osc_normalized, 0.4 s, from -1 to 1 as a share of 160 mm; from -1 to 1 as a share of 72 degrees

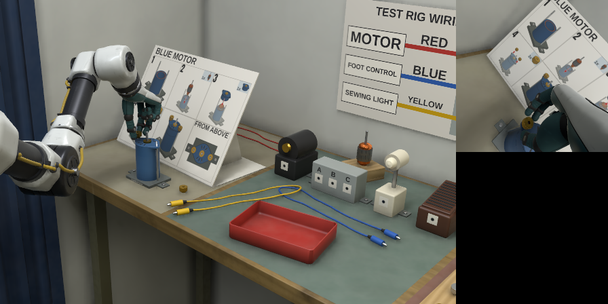R 670 -271 979, 0 1 -100, 94 -33 -1, 24, tips 15 27 124, 24 66 126, 6 65 125, -10 42 58, -22 40 54. Base. Camera -661 -599 1477, 92 7 -38, 9 -100 2

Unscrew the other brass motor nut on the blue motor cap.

[0.000, -0.003, 0.006, -0.002, 0.002, -0.556, 0.76, 0.000, 0.034, -0.001, 0.005, -0.047, -0.001, 0.000, -0.032, 0.004, 0.001, -0.005, 0.029, 0.005, -0.009, 0.030, 0.000, 0.000, 0.000]
